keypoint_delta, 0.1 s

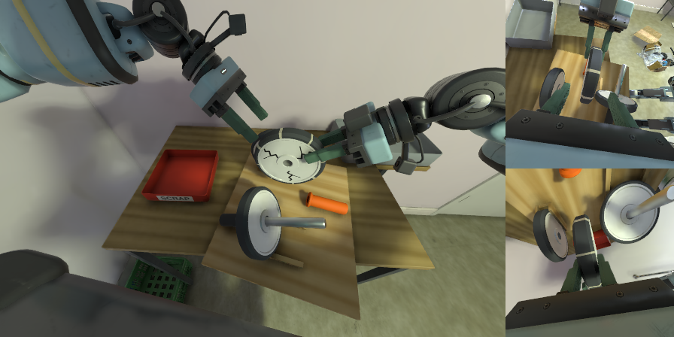R 124 241 260, -73 65 22, -28 1 -96, 28. L 7 197 294, 68 71 -20, -28 0 -96, 70. Base. Head 12 49. Camera 1161, 0 75 66, 100 0 0

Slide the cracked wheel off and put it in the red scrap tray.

R501500500490499473506498527 L516517493501502502499500503 B500500500 E499500
